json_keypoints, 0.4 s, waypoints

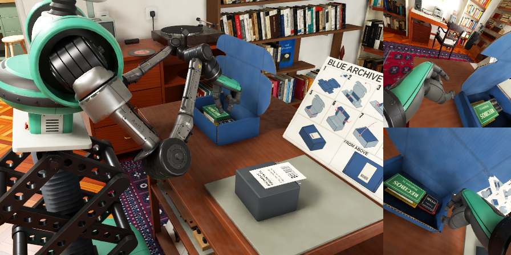R 511 -95 848, 0 -1 -100, 100 -1 0, 6, tips 15 31 124, 16 60 125, 6 44 73, -10 40 66, -21 39 59. L 637 210 856, -2 -85 -53, -100 2 0, 18, tips 16 -23 124, 15 -70 125, 6 -44 74, -10 -40 66, -21 -39 60. Base. Camera -4 -962 1298, 37 81 -46, 91 -42 -2
{"right": {"points": [512.0, -94.2, 968.1, 498.4, -94.8, 848.1, 524.4, -95.1, 848.0], "thumb": [15.1, 30.8, 124.2], "index": [15.6, 59.9, 125.3], "middle": [6.5, 43.7, 73.4], "ring": [-9.7, 40.4, 65.5], "little": [-20.9, 38.9, 59.2]}, "left": {"points": [639.3, 312.3, 919.0, 618.3, 210.8, 855.6, 656.7, 210.2, 855.4], "thumb": [15.6, -23.4, 124.3], "index": [14.9, -70.2, 125.2], "middle": [6.3, -43.5, 74.0], "ring": [-9.7, -40.4, 66.0], "little": [-21.4, -38.9, 60.0]}, "base": [0.0, 0.0, 0.000]}

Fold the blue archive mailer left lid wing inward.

{"right": {"points": [502.2, -113.7, 961.0, 488.6, -114.5, 841.1, 514.0, -114.8, 840.9], "thumb": [15.0, 32.5, 124.3], "index": [15.5, 61.2, 125.4], "middle": [6.5, 43.7, 74.7], "ring": [-10.0, 40.5, 66.5], "little": [-21.0, 38.9, 60.1]}, "left": {"points": [639.0, 312.4, 919.2, 618.2, 210.9, 855.7, 656.3, 210.3, 855.6], "thumb": [15.5, -23.7, 124.3], "index": [14.6, -70.3, 125.1], "middle": [6.1, -43.6, 73.3], "ring": [-9.8, -40.4, 65.2], "little": [-21.2, -38.9, 59.7]}, "base": [0.1, 0.0, 0.000]}
